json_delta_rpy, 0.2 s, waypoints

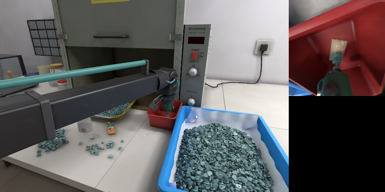R 1146 -139 8, 10 0 -99, -10 100 -1, 40. Camera 558 -407 373, 78 51 -37, 54 -84 -1

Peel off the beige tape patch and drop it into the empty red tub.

{"arm": {"position": {"x": 7.0, "y": -0.1, "z": -2.4}, "rotation": {"roll": 0.0, "pitch": -0.3, "yaw": 0.4}}}
